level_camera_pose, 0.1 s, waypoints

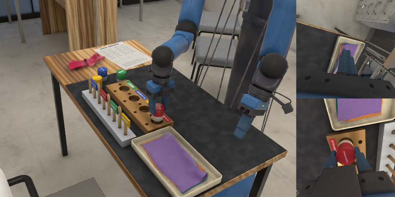R 78 700 982, 0 100 0, -85 0 -53, 47. L 314 602 731, -30 91 -28, -68 -41 -61, 0. Base. Camera 790, 3 56 83, 100 -6 0
R519675496500600500415500447047 L578650433470591472432459439000 B500500500

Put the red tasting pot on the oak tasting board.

R519676496500600500416500446042 L579650433470591473432459439000
